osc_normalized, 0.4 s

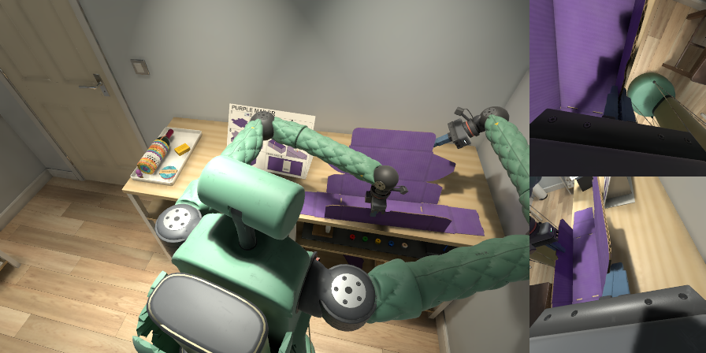R 850 -407 1061, -16 73 -67, 98 21 -1, 0. L 556 -265 901, 1 0 -100, -97 -23 -1, 3. Base. Camera -229 -231 1902, 59 33 -74, 42 -90 -7

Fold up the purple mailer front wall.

[0.003, -0.499, -0.147, -0.130, -0.006, -0.284, 1.00, 0.173, 0.039, -0.043, -0.141, 0.595, -0.003, 1.00, -0.001, 0.000, -0.001]
